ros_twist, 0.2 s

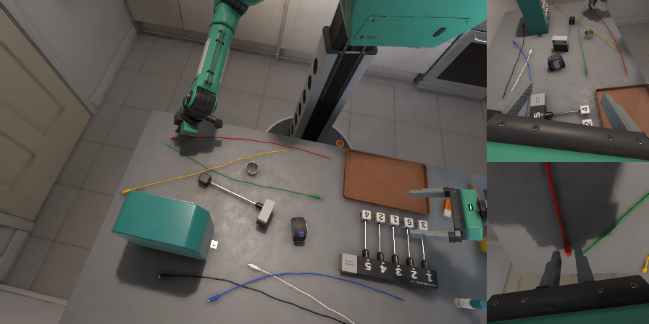R 188 -613 812, 4 -49 -87, 100 9 -1, 22. L 520 44 1008, -17 -79 -59, -90 37 -24, 110. Base. Camera 691 -404 1662, -42 3 -91, 0 100 3

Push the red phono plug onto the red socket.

right_twist: {linear: {x: 0.004, y: -0.037, z: -0.061}, angular: {x: 0.00, y: 0.00, z: 0.00}}
right_gripper: {position: 0.022}
left_twist: {linear: {x: 0.000, y: 0.000, z: 0.000}, angular: {x: 0.00, y: 0.00, z: 0.00}}
left_gripper: {position: 0.110}
cmd_vel: {linear: {x: 0.000, y: 0.000}, angular: {z: 0.00}}
